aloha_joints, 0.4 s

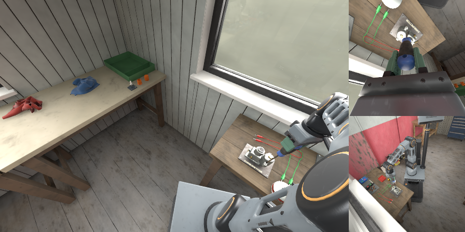R joints 35 -5 118 0 67 -56, 333 -190 1046, 1 0 -100, -36 93 -1, 31. Torso joints 451. Base. Head 12 49. Camera 16 183 1476, 64 14 -75, 21 -98 0
[0.611, -0.095, 2.061, 0.003, 1.167, -0.980, 0.33, 0.451, 0.000, 0.000, 0.000, 0.209, 0.855]

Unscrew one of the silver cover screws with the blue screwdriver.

[0.601, -0.093, 2.059, -0.002, 1.161, -0.007, 0.23, 0.451, 0.000, 0.000, 0.000, 0.208, 0.855]
